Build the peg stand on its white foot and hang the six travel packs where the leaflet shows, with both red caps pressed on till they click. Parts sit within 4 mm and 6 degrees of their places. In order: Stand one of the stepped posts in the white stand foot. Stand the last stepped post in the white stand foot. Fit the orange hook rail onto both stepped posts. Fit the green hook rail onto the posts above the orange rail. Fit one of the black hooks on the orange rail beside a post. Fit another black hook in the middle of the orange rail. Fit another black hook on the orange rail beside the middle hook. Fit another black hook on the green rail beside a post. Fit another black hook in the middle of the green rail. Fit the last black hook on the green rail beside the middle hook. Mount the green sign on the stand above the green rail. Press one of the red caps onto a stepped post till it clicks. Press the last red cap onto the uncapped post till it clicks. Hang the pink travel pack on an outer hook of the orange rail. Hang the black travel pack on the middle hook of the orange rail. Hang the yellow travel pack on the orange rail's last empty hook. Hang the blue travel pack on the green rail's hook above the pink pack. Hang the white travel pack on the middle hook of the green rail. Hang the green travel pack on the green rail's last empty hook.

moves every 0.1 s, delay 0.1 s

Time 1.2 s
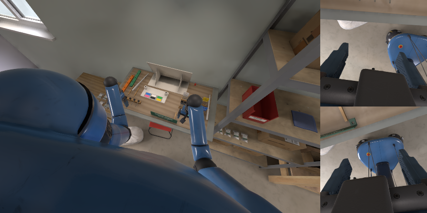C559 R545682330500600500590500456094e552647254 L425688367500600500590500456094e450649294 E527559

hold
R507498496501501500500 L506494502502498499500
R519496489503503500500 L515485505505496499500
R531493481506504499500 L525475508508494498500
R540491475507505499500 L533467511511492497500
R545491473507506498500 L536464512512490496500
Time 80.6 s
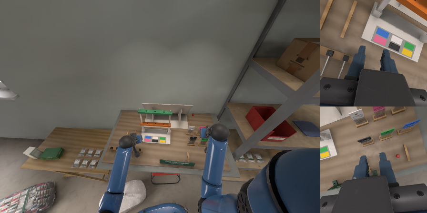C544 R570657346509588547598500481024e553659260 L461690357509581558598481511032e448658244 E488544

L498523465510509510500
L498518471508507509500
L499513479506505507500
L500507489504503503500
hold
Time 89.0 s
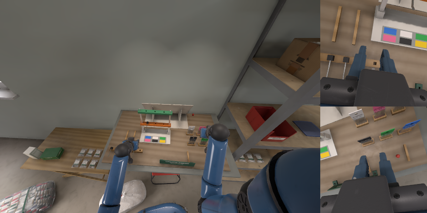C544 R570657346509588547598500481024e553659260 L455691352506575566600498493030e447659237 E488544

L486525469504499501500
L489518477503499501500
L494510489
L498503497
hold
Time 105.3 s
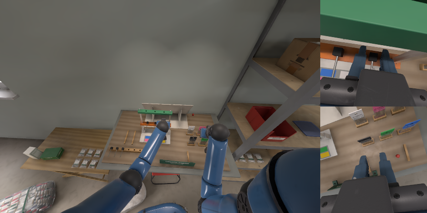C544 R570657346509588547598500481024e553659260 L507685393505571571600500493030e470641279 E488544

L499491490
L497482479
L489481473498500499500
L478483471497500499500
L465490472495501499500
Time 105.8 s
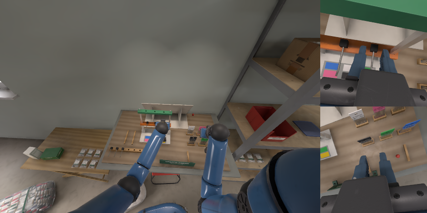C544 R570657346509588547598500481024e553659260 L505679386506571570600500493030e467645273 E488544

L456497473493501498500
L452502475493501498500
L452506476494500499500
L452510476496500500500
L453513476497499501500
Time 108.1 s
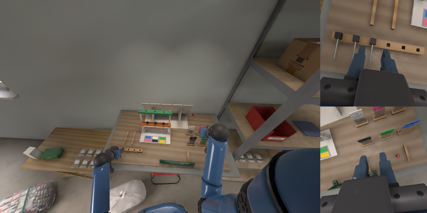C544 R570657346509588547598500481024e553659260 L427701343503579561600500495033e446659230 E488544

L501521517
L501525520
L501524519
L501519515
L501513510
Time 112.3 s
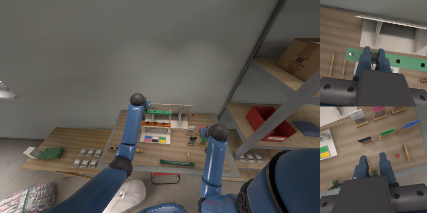C544 R570657346509588547598500481024e553659260 L474642395504579561600500493015e458635291 E488544

hold
L500502500
L499504500
L499505500
L500505500
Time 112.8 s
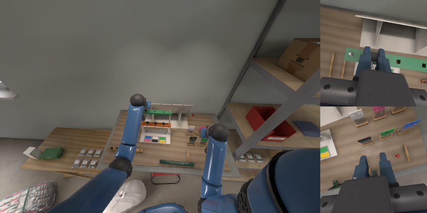C544 R570657346509588547598500481024e553659260 L474643396504579561600500493015e458635290 E488544

L500505499
L500505499
L500505500
L500505500
L500505500
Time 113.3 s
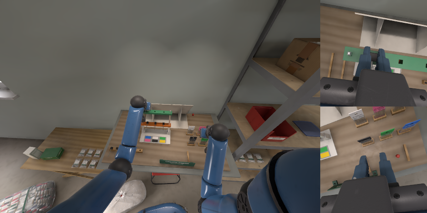C544 R570657346509588547598500481024e553659260 L474646396504579561600500493015e458636289 E488544

L500505500
L500505500
L500504499
L500502499
hold
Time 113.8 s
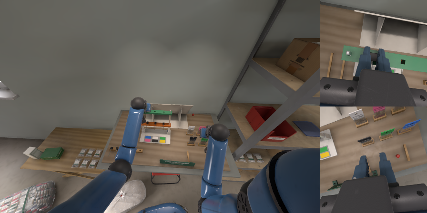C544 R570657346509588547598500481024e553659260 L474649395504579561600500493015e458637289 E488544

hold
hold
L500501501500500500515
hold
hold
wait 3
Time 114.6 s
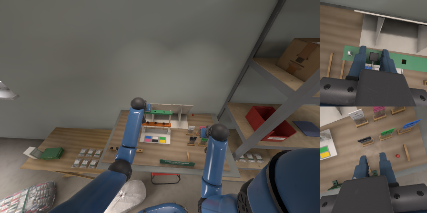C544 R570657346509588547598500481024e553659260 L474649396504579562600500493030e458637288 E488544

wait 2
L500490491
L497479482
L488476474499500501500
L477481469498500502500
L467494468497501502500
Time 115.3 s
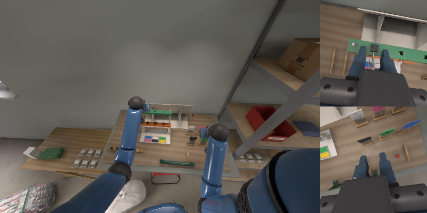C544 R570657346509588547598500481024e553659260 L472642388504579561600500493030e457639286 E488544

L460509470496501501500
L459523473496500501500
L461532475497500501500
L464535476497500501500
L466536477497500501500
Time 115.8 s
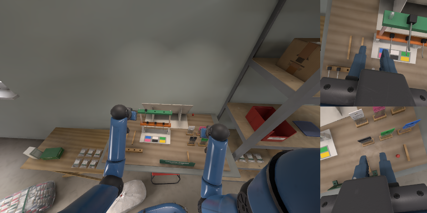C544 R570657346509588547598500481024e553659260 L452649373503583556600502492030e448647275 E488544

L466537477
L466538477498499500503
L467539478497499499500
L469540479497499499500
L471541479
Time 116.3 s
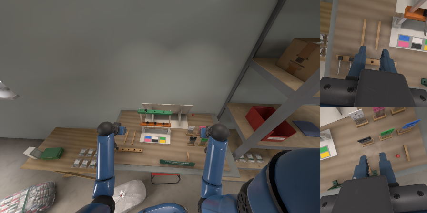C544 R570657346509588547598500481024e553659260 L434670360503585552600502492030e442655258 E488544

L473542479499499500503
L475542479499499500500
L477541480499499500500
L481535483499499499500
L486525488
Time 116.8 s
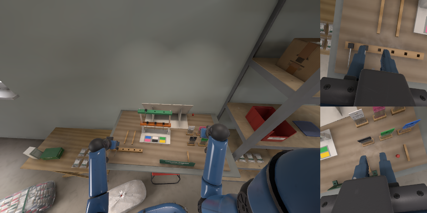C544 R570657346509588547598500481024e553659260 L419693349503586550600501493033e441658245 E488544

L493513494
L498504498
hold
hold
hold
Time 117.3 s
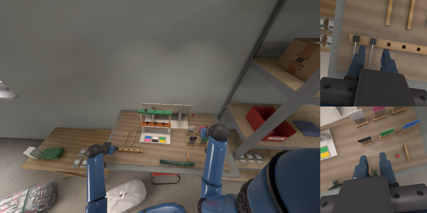C544 R570657346509588547598500481024e553659260 L415700345503587550600500494033e442658242 E488544

hold
L499499500
hold
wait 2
L501511507
L501523513
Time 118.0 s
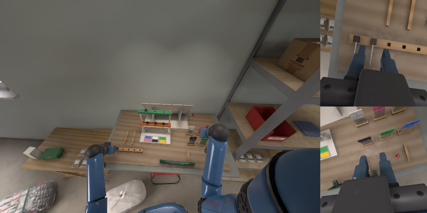C544 R570657346509588547598500481024e553659260 L415700346503587550600500494033e442658242 E488544

L501528516
L501527515
L501521512
L501514508
L501507504
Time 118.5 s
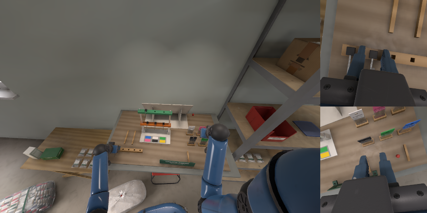C544 R570657346509588547598500481024e553659260 L416714353503587550600500494033e440657248 E488544

hold
hold
L500500499500499500467
hold
hold
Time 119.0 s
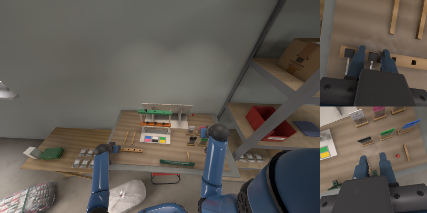C544 R570657346509588547598500481024e553659260 L416715354503587550600500495033e440657249 E488544

L500499500
hold
hold
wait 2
L500487500
L500474500
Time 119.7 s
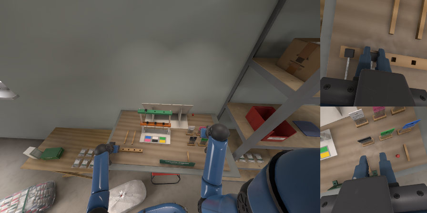C544 R570657346509588547598500481024e553659260 L416715354503587550600500495015e440657249 E488544

L501468501
L504466503
L511463508502499499500
L518460513504498499500
L523458516505498499500
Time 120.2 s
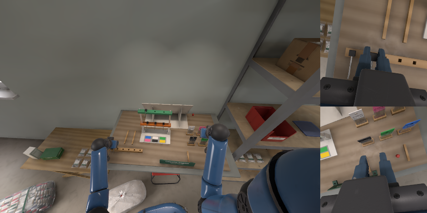C544 R570657346509588547598500481024e553659260 L418698356503586551600500495015e440657250 E488544

L525456517506498498500
L526455518506498498500
L525456517506498498500
L525456518506498498500
L525456518506498498500
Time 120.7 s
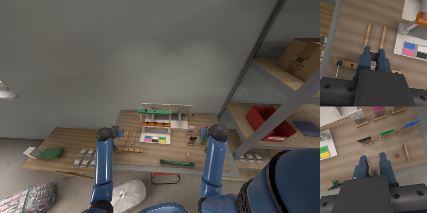C544 R570657346509588547598500481024e553659260 L431674365502580560600497500015e442655256 E488544

L525456518505498499500
L525456517504498499500
L526458518499501500500
L528461519495504501500
L535469520495503501500
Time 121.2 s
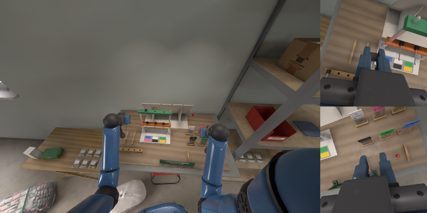C544 R570657346509588547598500481024e553659260 L445650375502576565600496502015e445650270 E488544

L541476520
L545481519498501500500
L546486518497502501500
L548491518496503502500
L548496517495503502500
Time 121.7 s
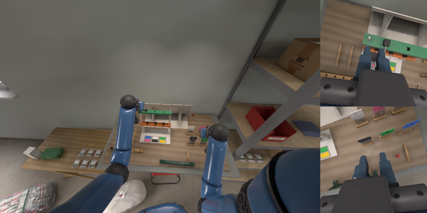C544 R570657346509588547598500481024e553659260 L468637386503580559600497498015e456638288 E488544

L545501515494503502500
L539505513494503501500
L526512509496503501500
L513517504498502500500
L504512501
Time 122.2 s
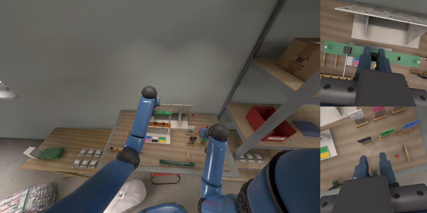C544 R570657346509588547598500481024e553659260 L489639394503586550600501493015e467626297 E488544

L500504499
hold
hold
L500500500
L499502500
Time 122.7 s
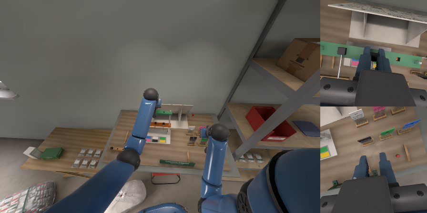C544 R570657346509588547598500481024e553659260 L491642394504586550600500492015e467627296 E488544

L498504499
L499505499
L499505500
L500505500
L500505500
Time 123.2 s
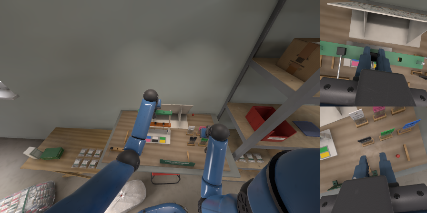C544 R570657346509588547598500481024e553659260 L490644394504586550600500492015e467628295 E488544

L500505500
L500505500
L500505499
L500505499
L500504500
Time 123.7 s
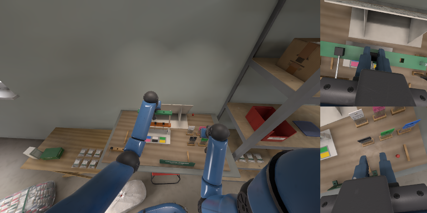C544 R570657346509588547598500481024e553659260 L490647394504586550600500493015e466629295 E488544

L500504500
L500503500
hold
hold
L500501500499500500515
hold
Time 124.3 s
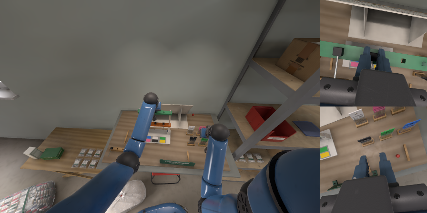C544 R570657346509588547598500481024e553659261 L490649394504586550600500492015e466629294 E488544

hold
hold
hold
hold
hold
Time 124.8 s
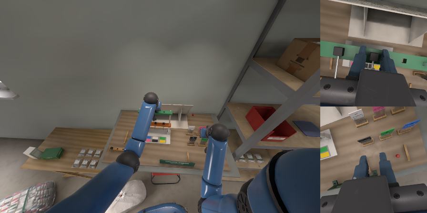C544 R570657346509588547598500481024e553659260 L490649394504587550600500492030e466629294 E488544

hold
L499488493
L498477485501500500500
L491475477502500500500
L482481471503500499500
L472491467504501498500
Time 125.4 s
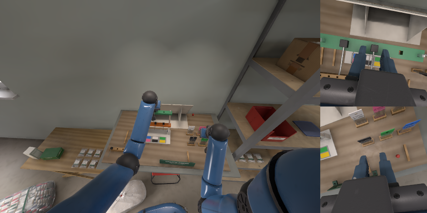C544 R570657346509588547598500481024e553659260 L489642388504586551600500492030e466631292 E488544

L465503466504501497500
L461513468503500497500
L460519472502500498500
L460525477500499499500
L461531481498499499500
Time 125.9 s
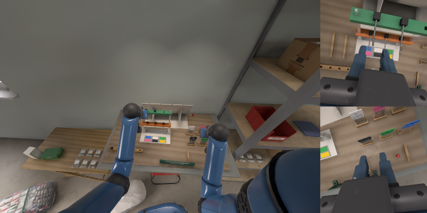C544 R570657346509588547598500481024e553659260 L471644371508582557600496491030e455646276 E488544

L462534483497499499500
L462534485497498499500
L461534485497498499500
L462534485497498499503
L462533485497498500500
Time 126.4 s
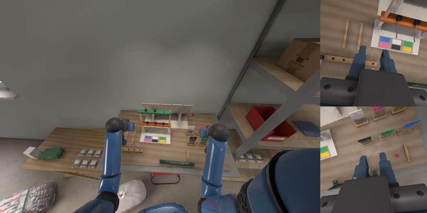C544 R570657346509588547598500481024e553659260 L449662362509584553600493494030e445653262 E488544

L461533485
L461533486498500501500
L461533486498500501500
L460533486499500502500
L460532487500500503500
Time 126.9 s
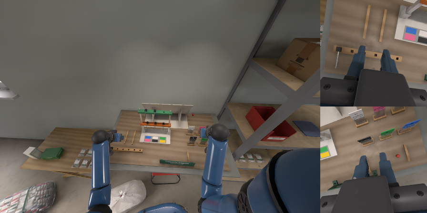C544 R570657346509588547598500481024e553659260 L428681354508587550600493496033e441657251 E488544

L460531487500500504500
L462530488500501504500
L469524490500501503500
L477517492500500502500
L488509496
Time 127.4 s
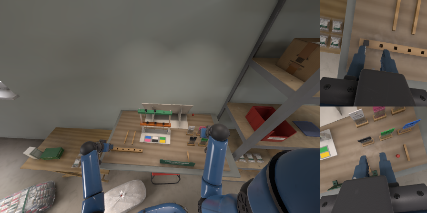C544 R570657346509588547598500481024e553659260 L407697347504587549600499494033e439657246 E488544

L496503499500500501500
L500499500
hold
L501501501
L501512507
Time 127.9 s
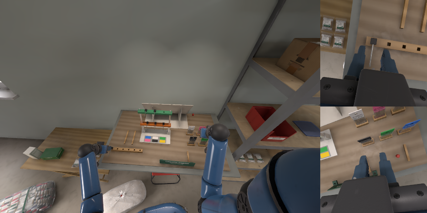C544 R570657346509588547598500481024e553659260 L404700346503587549600500494033e438657246 E488544

L501522513
L501526516
L500526516
L501522512
L501514508
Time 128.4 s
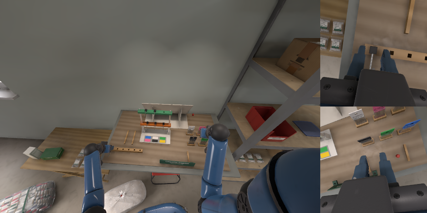C544 R570657346509588547598500481024e553659260 L404711352503587549600500494033e436656251 E488544

L500507504
hold
hold
L500499499500500501467
hold
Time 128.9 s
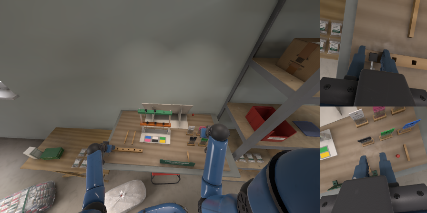C544 R570657346509588547598500481024e553659260 L405715355503587549600500494033e436656253 E488544

hold
hold
L500500500
hold
hold
hold
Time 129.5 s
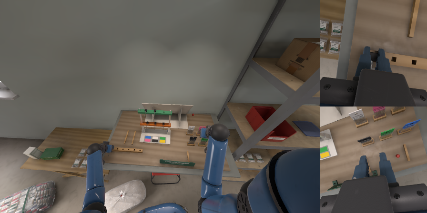C544 R570657346509588547598500481024e553659260 L405715355502587549600501494015e436656253 E488544

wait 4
L499488500
L500476500
L501468501
L504466502501499499500
L512463506501498497500
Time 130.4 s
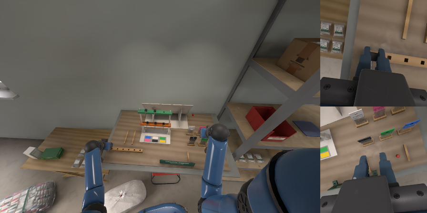C544 R570657346509588547598500481024e553659260 L405704355502587550600501494015e436656252 E488544

L520461510502497496500
L525458512502496496500
L527457513502495496500
L528458513502496495500
L529459513502496496500
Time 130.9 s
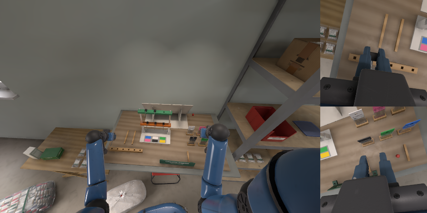C544 R570657346509588547598500481024e553659260 L417682361504585553600494502015e437655256 E488544

L531459514501497497500
L532461514501498498500
L533463514500499499500
L535465515499500500500
L537466515498502502500
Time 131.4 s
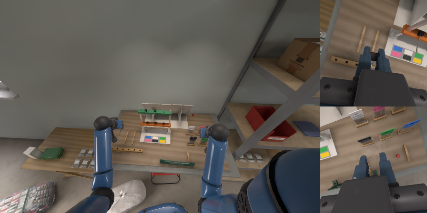C544 R570657346509588547598500481024e553659260 L434660368505584554599490506015e441652266 E488544

L538468514497503503500
L539470514497503504500
L540471515497503504500
L541472515497504504500
L542475515497504504500
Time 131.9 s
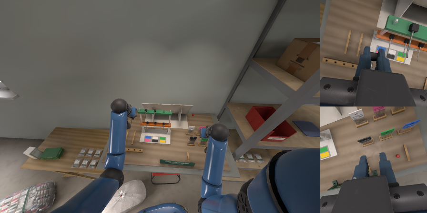C544 R570657346509588547598500481024e553659260 L456643377502587550600497502015e449642283 E488544

L544479515498503503500
L546484515499503502500
L548490515500503501500
L550494514501502500500
L550499514502502500500
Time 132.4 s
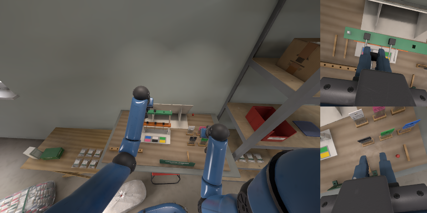C544 R570657346509588547598500481024e553659260 L481635385501588547600501496015e462630294 E488544

L549503514502502499500
L546506513502502498500
L539509511
L525515507502501499500
L512518503
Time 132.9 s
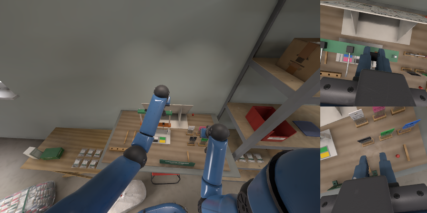C544 R570657346509588547598500481024e553659260 L505638393503587549600500493015e474622297 E488544

L503513501
hold
hold
hold
hold
L500502499
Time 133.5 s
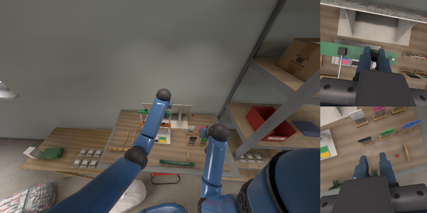C544 R570657346509588547598500481024e553659260 L507642393504587550600500493015e476623296 E488544

L499504499
L499505499
L499505499
L500505500
L500504500
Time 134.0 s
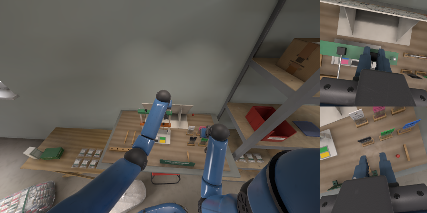C544 R570657346509588547598500481024e553659260 L507645393504587550600500493015e475624295 E488544

L500504500
L500505500
L500505500
L500504500
L500504500
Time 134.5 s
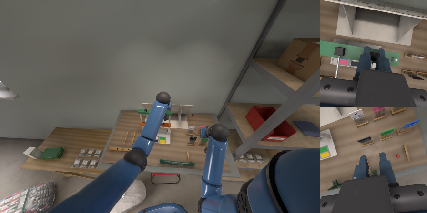C544 R570657346509588547598500481024e553659260 L507647393504587550600500493015e475625295 E488544

L500504500
L500503499
hold
hold
hold
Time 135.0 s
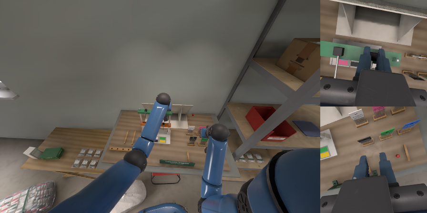C544 R570657346509588547598500481024e553659261 L507649393504586550600500493015e475625295 E488544

L500502500500500500515
hold
hold
hold
hold
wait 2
